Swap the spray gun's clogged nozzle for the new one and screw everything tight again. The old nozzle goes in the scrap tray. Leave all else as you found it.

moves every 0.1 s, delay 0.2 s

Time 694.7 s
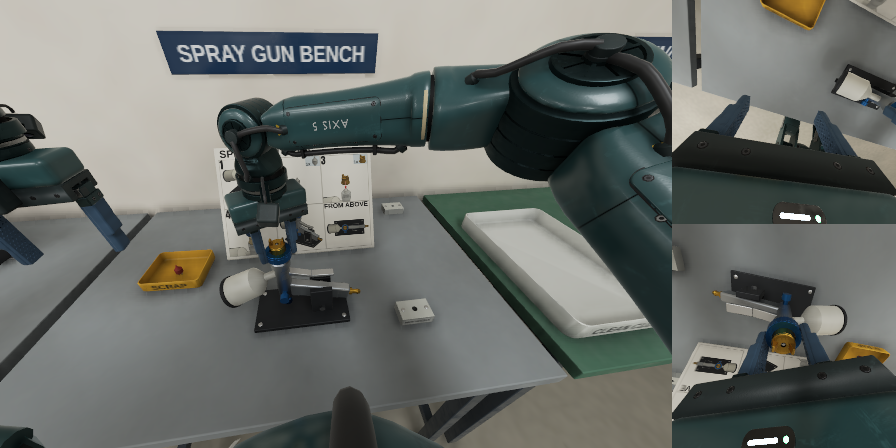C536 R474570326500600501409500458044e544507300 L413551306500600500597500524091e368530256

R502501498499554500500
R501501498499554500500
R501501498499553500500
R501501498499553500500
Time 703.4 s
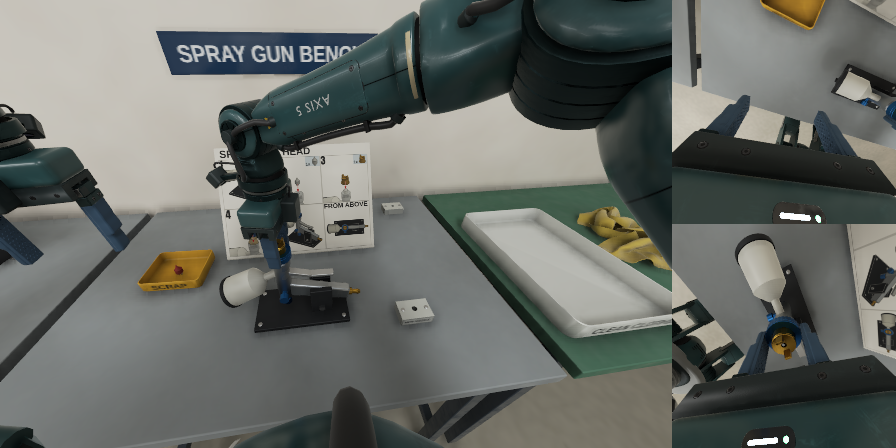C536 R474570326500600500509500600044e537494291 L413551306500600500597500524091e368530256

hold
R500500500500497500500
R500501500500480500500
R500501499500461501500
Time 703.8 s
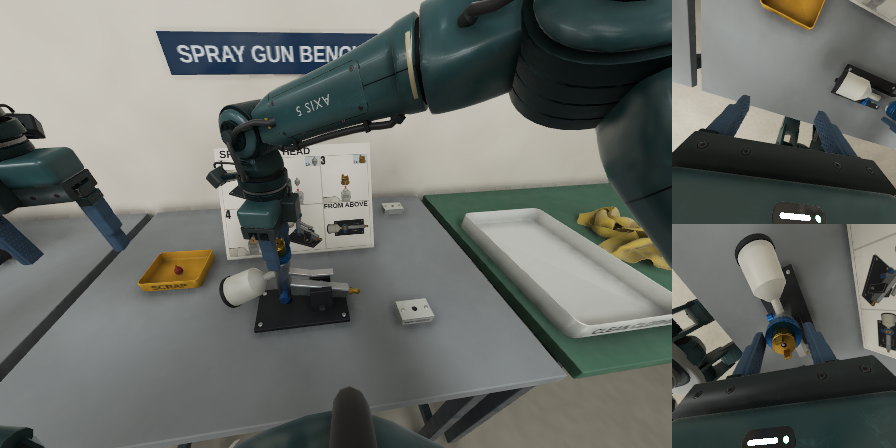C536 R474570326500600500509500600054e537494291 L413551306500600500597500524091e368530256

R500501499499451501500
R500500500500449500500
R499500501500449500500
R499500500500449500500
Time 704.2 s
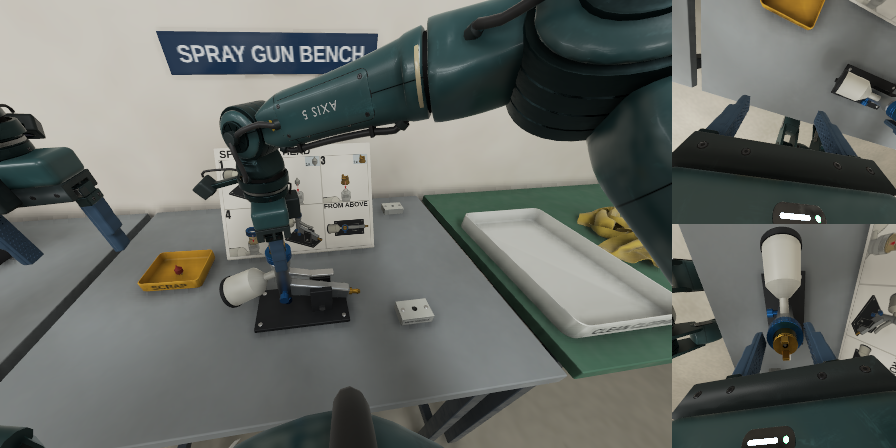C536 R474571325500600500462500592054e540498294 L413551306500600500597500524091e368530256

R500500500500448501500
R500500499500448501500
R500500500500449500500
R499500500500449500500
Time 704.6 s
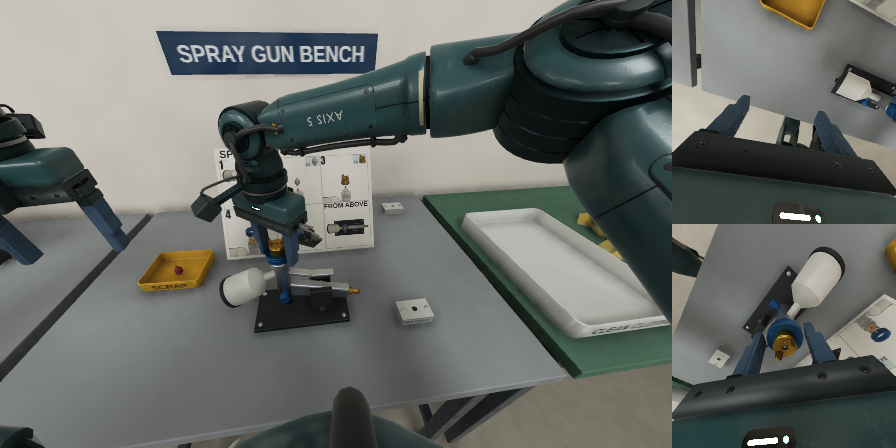C536 R474571326500600500408500540054e542503298 L413551306500600500597500524091e368530256

R500500500500449501500e503508505
R500500499500449501500
R500500499501448500500
R499500500500448500500
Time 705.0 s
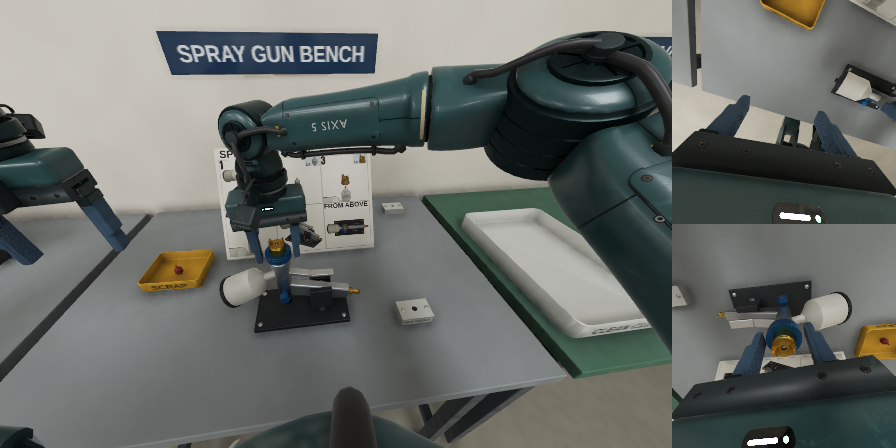C536 R474571326500600500406500466054e544507300 L413551306500600500597500524091e368530256

R500500500500449501500
R500500500500449501500
R500500500500449500500
R499500500500449500500
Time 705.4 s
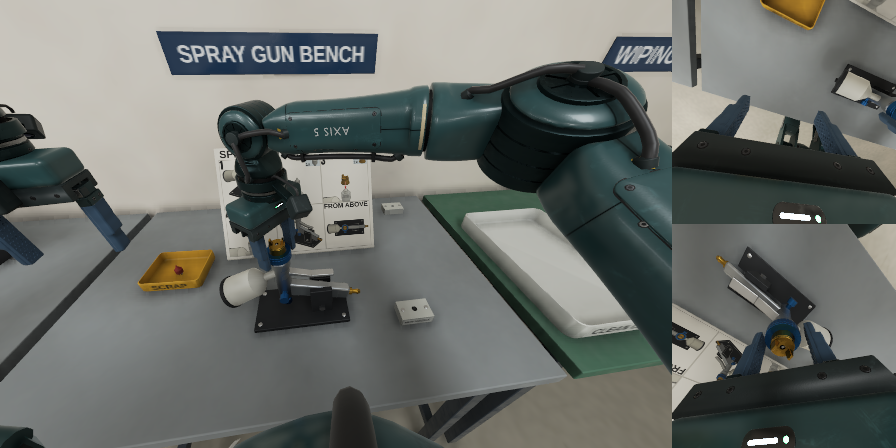C536 R474571325500600500455500411054e545511302 L413551306500600500597500524091e368530256

R500500500500448500500e501506502
R500500500500448501500
R500500500500449501500
R500500500500451500500
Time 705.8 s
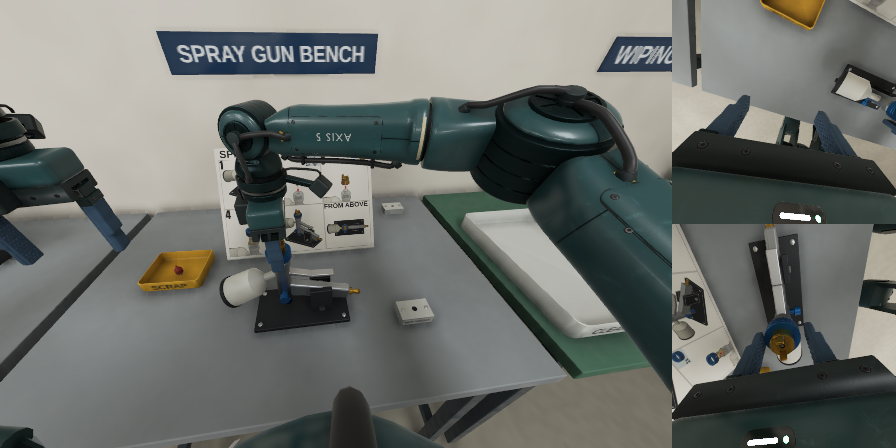C536 R474571325500600500529500404054e546515304 L413551306500600500597500524091e368530256

R500500500500468500500
R499500500500487500500
hold
R500500500500500500460
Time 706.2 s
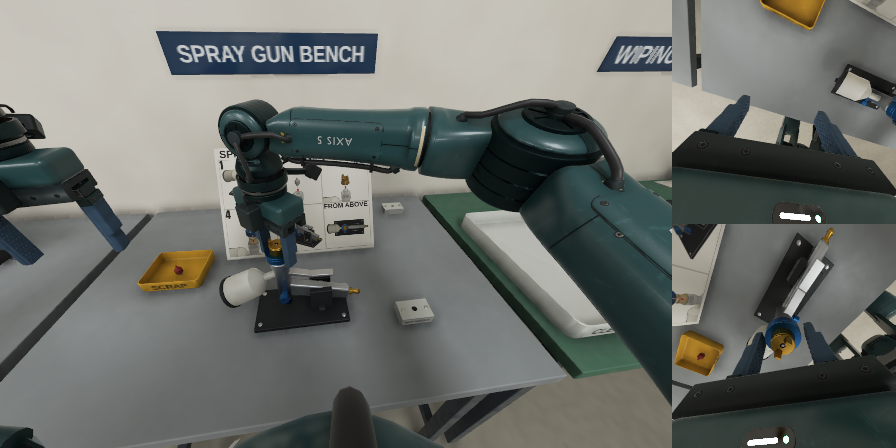C536 R474571325500600500581500441054e546518305 L413551306500600500597500524091e368530256

R500500500500501500460
R500500500500501500460
hold
hold
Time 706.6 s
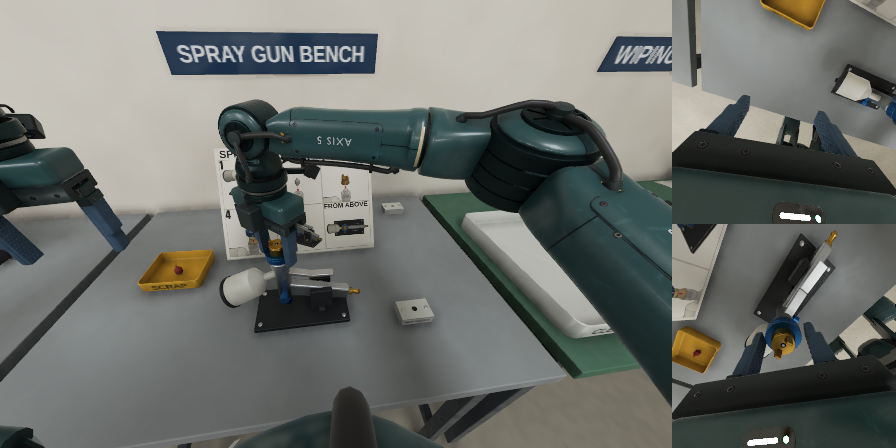C536 R474571326500600500582500443054e546518305 L413551306500600500597500524091e368530256

R501500499500500500460
R501500499500502500490
R501500499500520500490
R501500500500541500490
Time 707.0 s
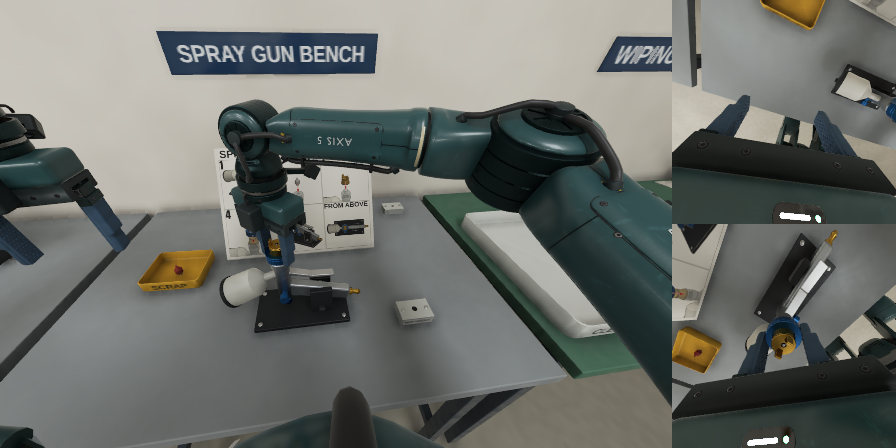C536 R474571326500600500582500443044e546518305 L413551306500600500597500524091e368530256

R501500499500552499500
R501500499500554499500e499489496
R501500499500554499500
R501501499499555499500
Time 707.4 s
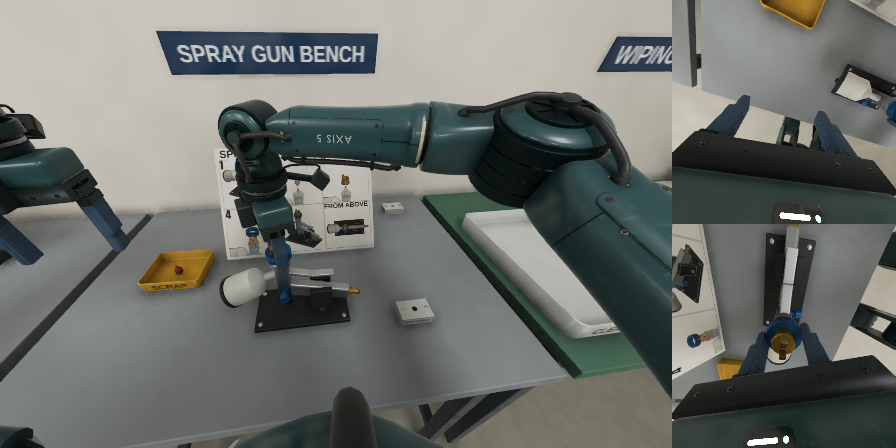C536 R474571326499600500537500407044e546516304 L413551306500600500597500524091e368530256

R502501498499555499500
R502501498499555499500
R502501498499555499500
R502501498499555499500
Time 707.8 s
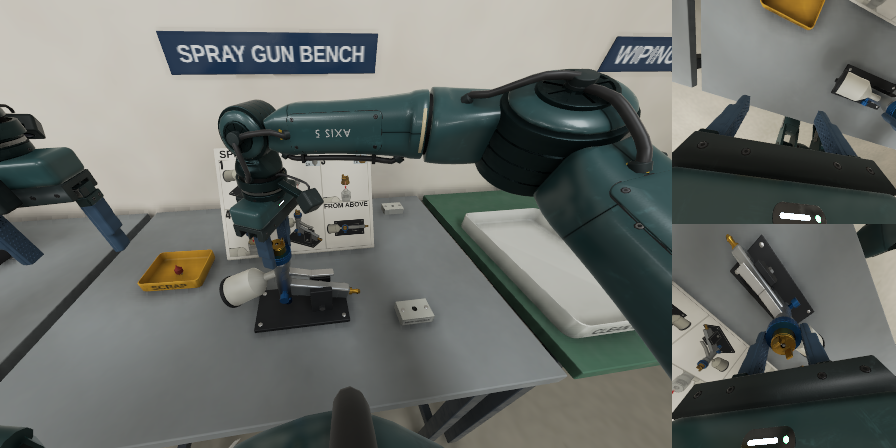C536 R474571326499600501459500409044e545512303 L413551306500600500597500524091e368530256

R502501497499554499500e496488494
R501501497499554499500
R501501497499555500500
R501501497498554500500
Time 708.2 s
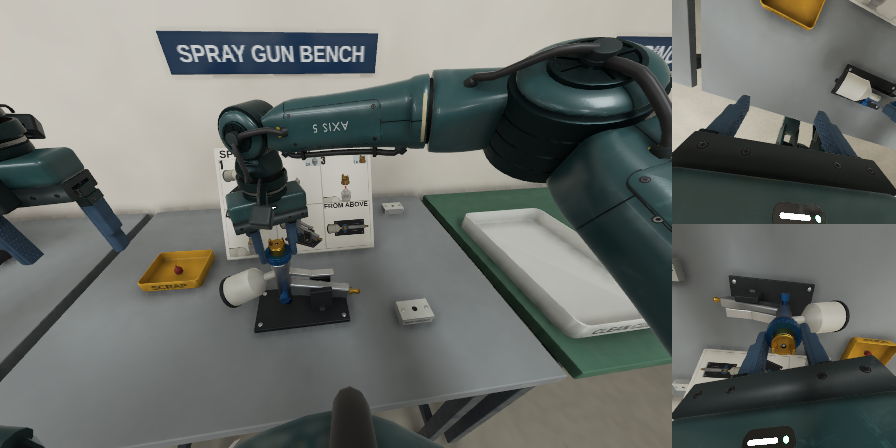C536 R474571326500600501406500466044e544508300 L413551306500600500597500524091e368530256

R501501497498549500500
R501501497499544500500
R500501497499538500500
R500501497499533500500
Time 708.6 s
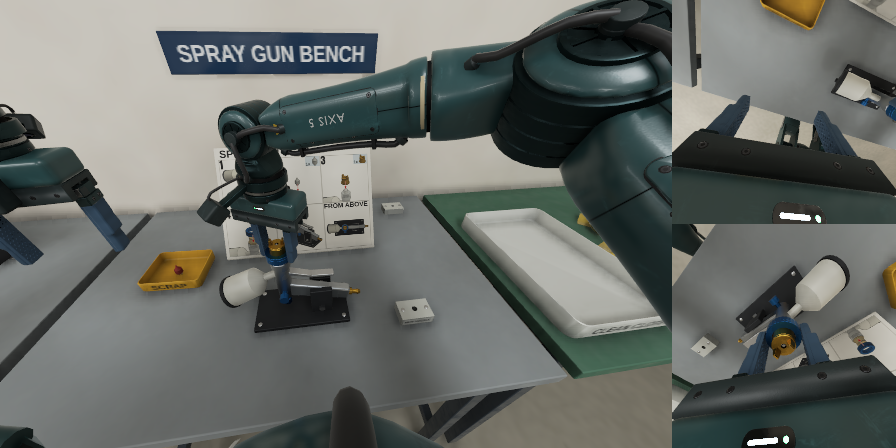C536 R474571326500600501408500539044e542503298 L413551306500600500597500524091e368530256

R500501498499528500500
R500501498499524500500
R500501498499521500500
R500501498499518500500
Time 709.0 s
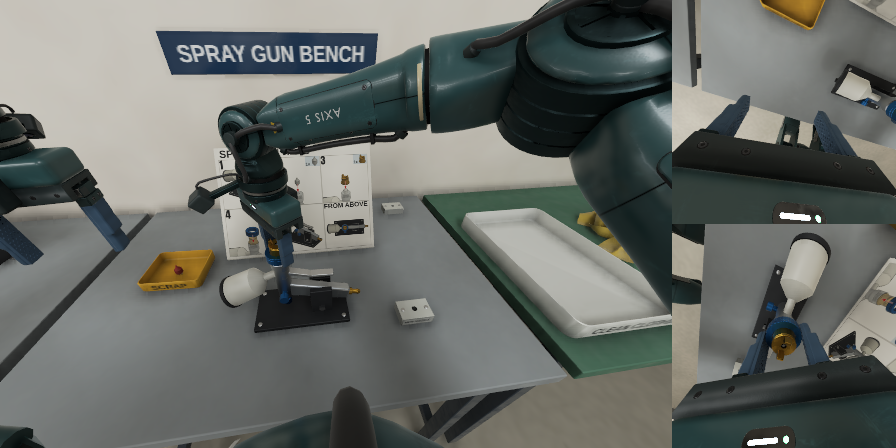C536 R474571326500600501434500575044e541500296 L413551306500600500597500524091e368530256

R500501498499515500500
R500501498499513500500
R500501499499511500500
R501501499
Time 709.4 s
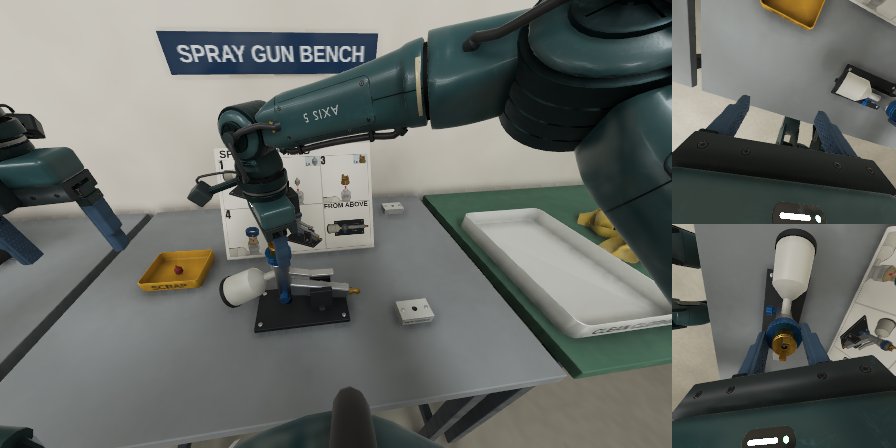C536 R474571326500600501451499587044e540499295 L413551306500600500597500524091e368530256

hold
hold
R500500500500500500500
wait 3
R500500500500500500516
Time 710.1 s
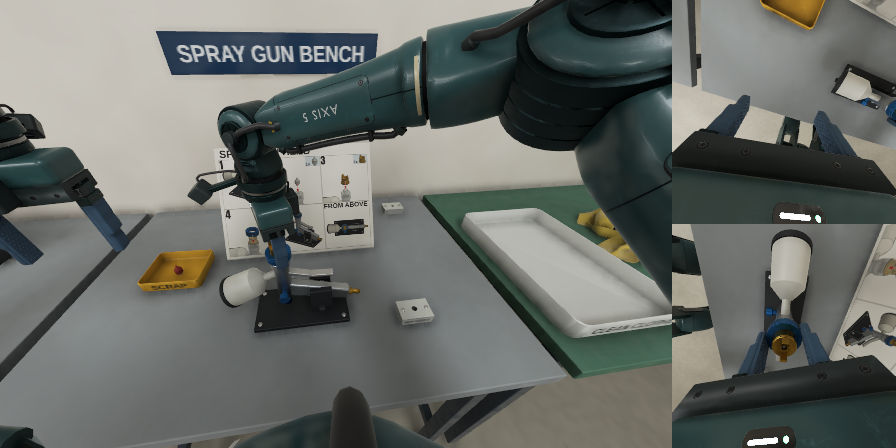C536 R474571326500600500455500589044e540499295 L413551306500600500597500524091e368530256

hold
hold
hold
R500498500500501500500
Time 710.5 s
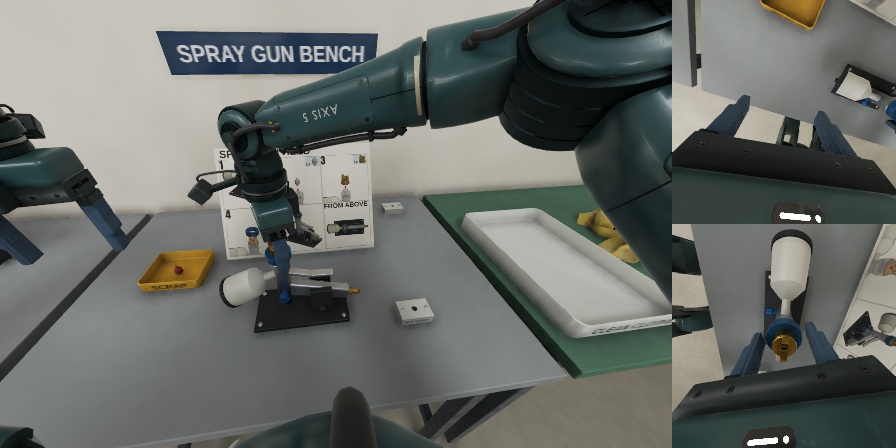C536 R474571326500600500455500589060e540499295 L413551306500600500597500524091e368530256

R501491499500503500500
R503480499500503500500
R506468501
R514463502500500500509
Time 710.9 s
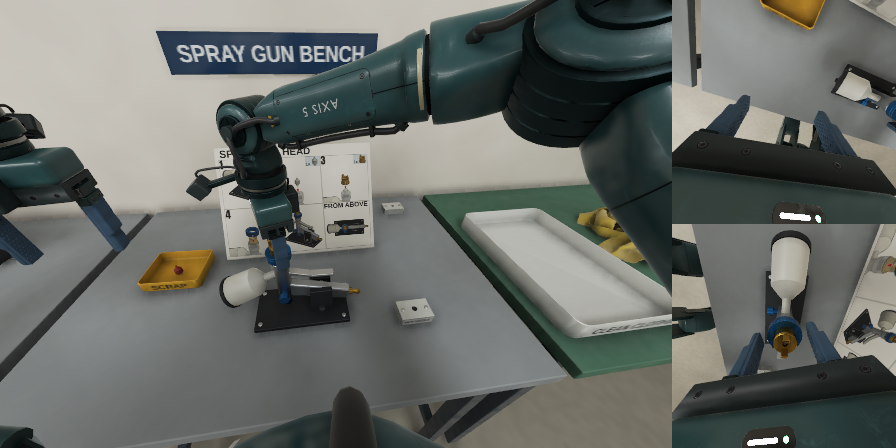C536 R474568325500600500457500590060e540498294 L413551306500600500597500524091e368530256

R529469504
R542478506500500499513
R549486506
R551491506499500500508
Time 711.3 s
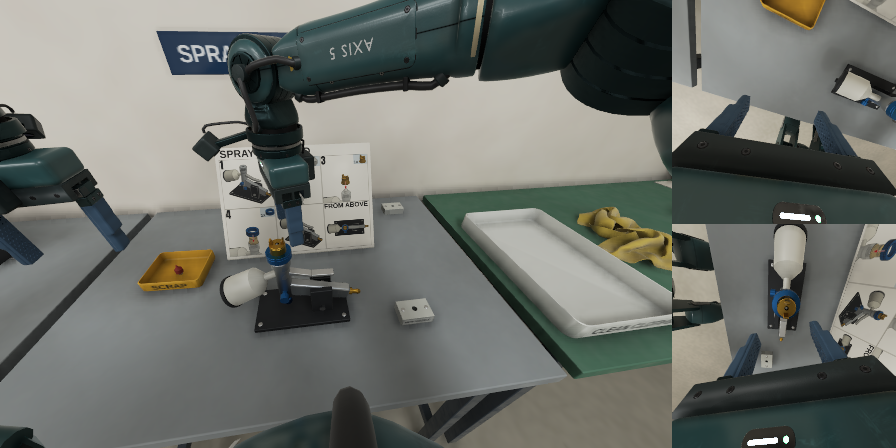C536 R483554327500600501458499591074e547492292 L413551306500600500597500524091e368530256

R551496506
R551498507500500500508
R550499507
R547500506500500499505
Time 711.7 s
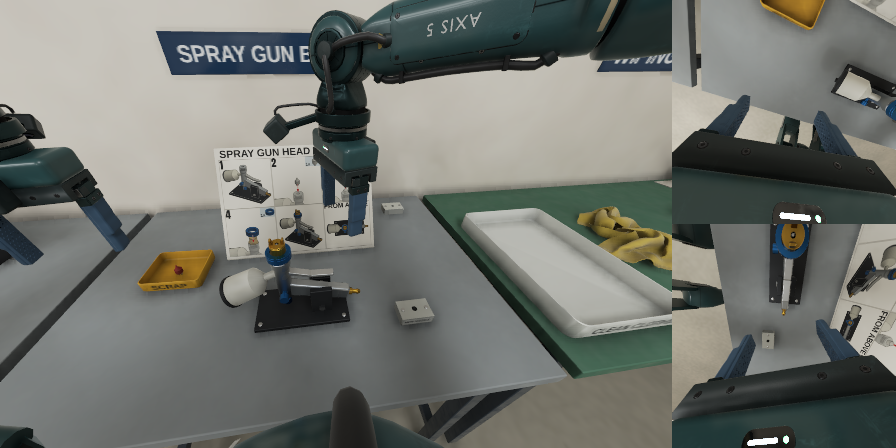C536 R505551329500600500458500591090e565489289 L413551306500600500597500524091e368530256

R540500505
R531500504
R521500503
R513500502
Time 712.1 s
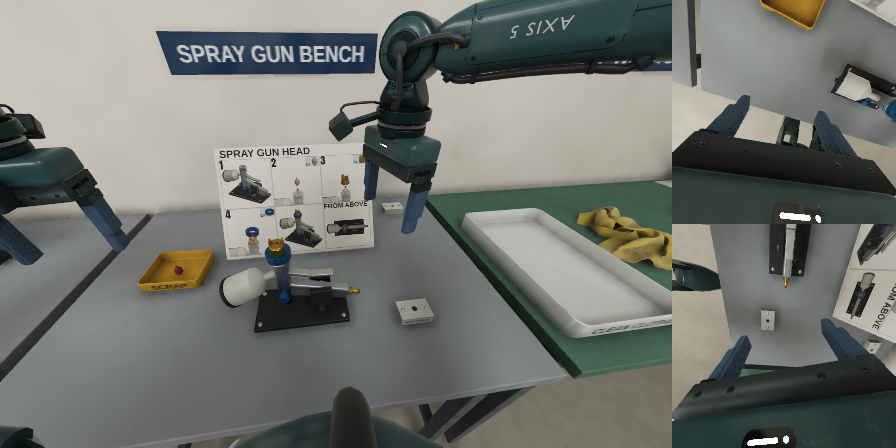C536 R524551332500600500458500591098e581490286 L413551306500600500597500524091e368530256

hold
hold
R500500500
hold
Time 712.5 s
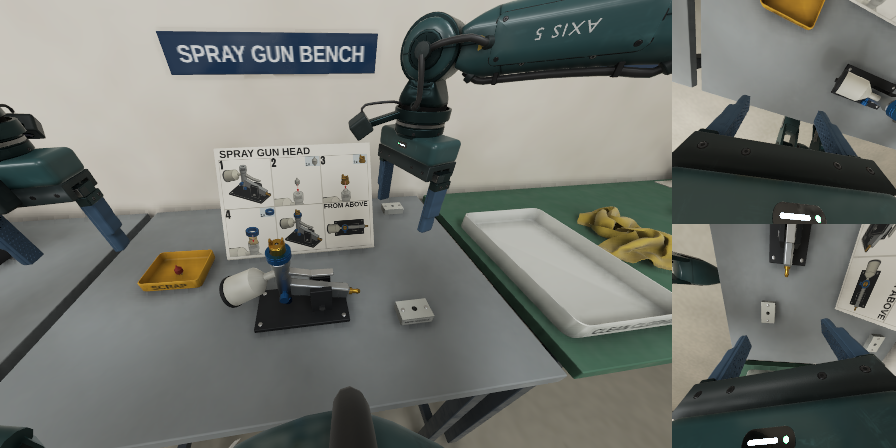C536 R528551332500600500458500591098e586491284 L413551306500600500597500524091e368530256

hold
hold
hold
hold
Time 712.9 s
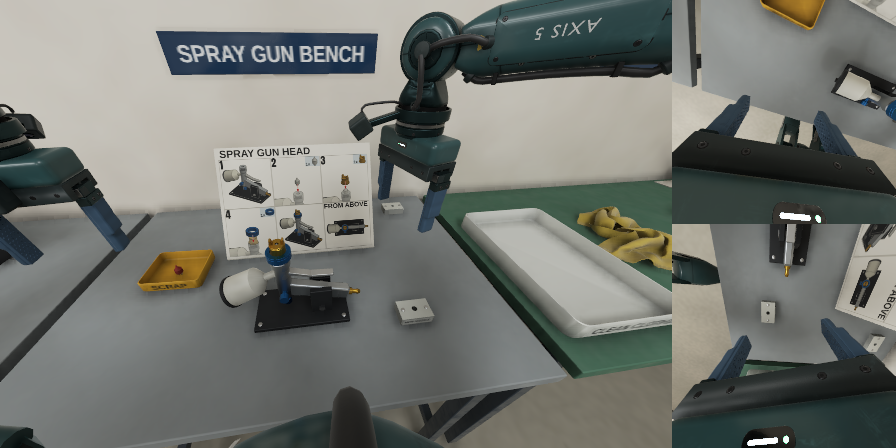C536 R528551332501600500458500591098e586491284 L413551306500600500597500524091e368530256

hold
hold
hold
hold
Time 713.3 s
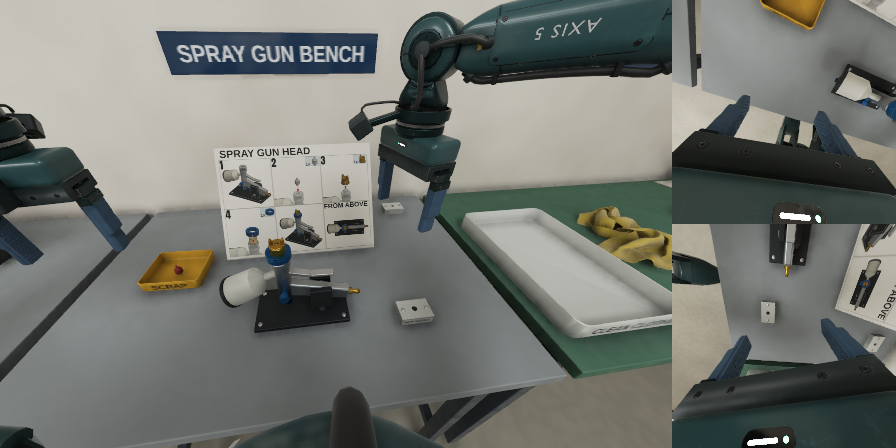C536 R528551332501600500458500591098e586491284 L413551306500600500597500524091e368530256

done
